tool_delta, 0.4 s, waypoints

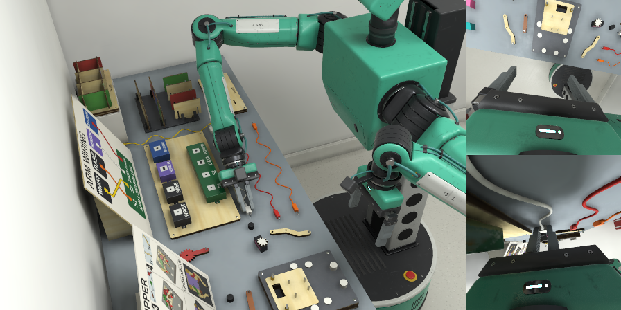R -24 1128 1021, 24 64 -73, 95 0 30, 15. L 245 882 742, -13 99 -4, -31 0 95, 110. Base. Camera 1143, -4 67 74, 100 6 0

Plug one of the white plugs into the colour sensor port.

R449452384499548500485 L500500500 B500500500
